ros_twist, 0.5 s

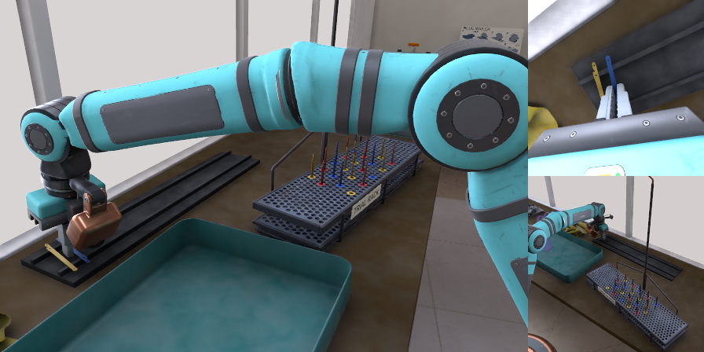R 861 397 29, 15 2 -99, 11 -99 0, 7. Base. Camera 189 600 438, 65 -65 -39, -70 -72 2

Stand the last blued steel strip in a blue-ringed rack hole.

twist: {linear: {x: 0.020, y: -0.064, z: 0.038}, angular: {x: -0.01, y: 0.00, z: -0.04}}
gripper: {position: 0.005}
cmd_vel: {linear: {x: 0.000, y: 0.000}, angular: {z: 0.000}}
